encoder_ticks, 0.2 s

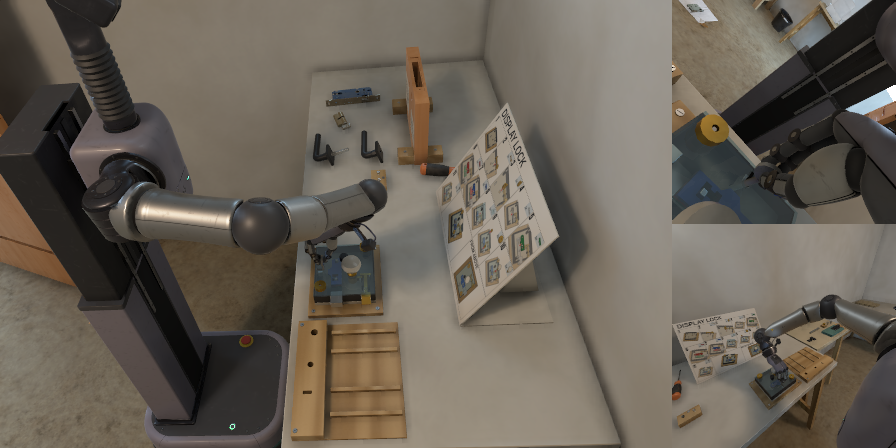R joints 98 23 58 83 136 91 45, 396 -59 881, -11 1 -99, -99 -2 11, 0, tips 13 32 104, 20 44 105, 6 44 105, -8 36 47. Torso joints 780. Base. Camera 525 -853 1778, -8 71 -70, 100 2 -9
3165,2306,2705,2991,3597,3081,2562,0,13,32,104,20,44,105,6,44,105,-8,36,47,780,0,0,2048

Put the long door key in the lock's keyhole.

3165,2306,2705,2991,3597,3081,2562,2,13,31,104,20,47,105,6,47,105,-8,36,47,780,0,0,2048
